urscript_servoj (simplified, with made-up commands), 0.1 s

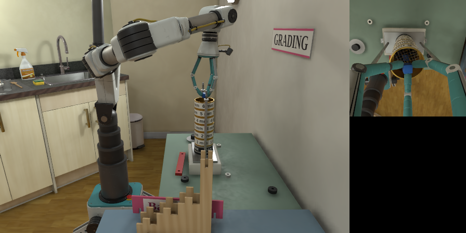R joints 121 58 -101 97 -75 106 -20, 484 -290 314, -7 -6 -100, -52 -85 9, 17, tips 0 -16 199, 13 8 199, -12 7 198. Torso joints 302. Base. Camera 355 -1303 569, 0 95 -33, 100 -1 -2
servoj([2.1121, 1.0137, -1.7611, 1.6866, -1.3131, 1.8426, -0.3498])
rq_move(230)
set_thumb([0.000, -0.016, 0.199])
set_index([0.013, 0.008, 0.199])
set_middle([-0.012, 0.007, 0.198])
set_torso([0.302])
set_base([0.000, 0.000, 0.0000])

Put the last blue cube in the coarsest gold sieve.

servoj([2.1090, 1.0164, -1.7632, 1.6941, -1.3123, 1.8422, -0.3335])
rq_move(251)
set_thumb([0.000, -0.009, 0.197])
set_index([0.005, 0.002, 0.196])
set_middle([-0.006, 0.003, 0.196])
set_base([0.000, 0.000, -0.0001])
